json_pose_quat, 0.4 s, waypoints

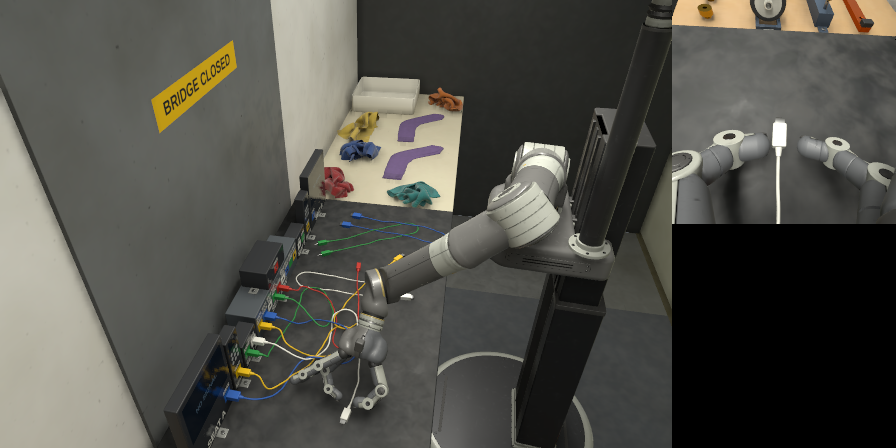R 430 513 34, 14 72 -68, 99 -11 9, 26, tips 0 -26 158, 30 125 156, 0 23 160, -30 125 157. Camera 225 1206 1047, 24 -78 -58, -96 -27 -3
{"arm": {"position": [0.430, 0.513, 0.034], "rotation": [0.237, -0.669, -0.625, -0.326], "gripper": 0.026, "thumb": [0.000, -0.026, 0.158], "index": [0.030, 0.125, 0.156], "middle": [0.000, 0.023, 0.160], "ring": [-0.030, 0.125, 0.157]}}

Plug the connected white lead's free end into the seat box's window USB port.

{"arm": {"position": [0.429, 0.513, 0.009], "rotation": [0.231, -0.671, -0.624, -0.328], "index": [0.030, 0.126, 0.156]}}
